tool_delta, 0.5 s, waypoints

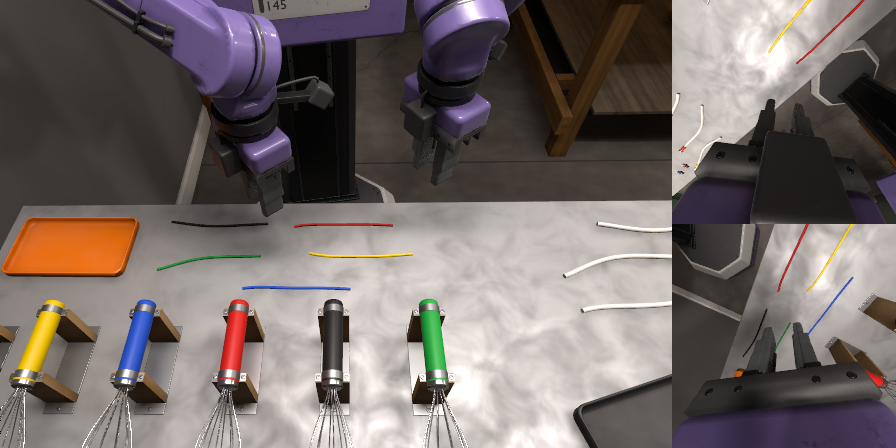R -106 472 396, -1 100 0, 61 0 -79, 26. L 115 460 433, 1 100 0, -57 0 82, 26. Camera 579, -2 80 59, 100 3 0

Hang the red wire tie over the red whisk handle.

R537492557500501566500 L540516569500500569500
